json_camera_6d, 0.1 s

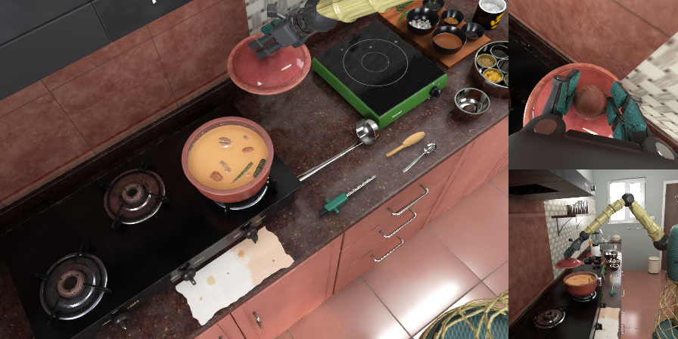R 27 -349 1244, -56 6 83, 51 -76 40, 54. Camera 1214, -10 -51 -86
{"arm": {"position": [0.027, -0.349, 1.244], "rotation": [-0.649, -0.649, -0.396, 0.514, -0.758, 0.401], "gripper": 0.054}}

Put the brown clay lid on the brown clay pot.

{"arm": {"position": [0.006, -0.326, 1.197], "rotation": [-0.662, -0.624, -0.415, 0.475, -0.777, 0.412], "gripper": 0.045}}
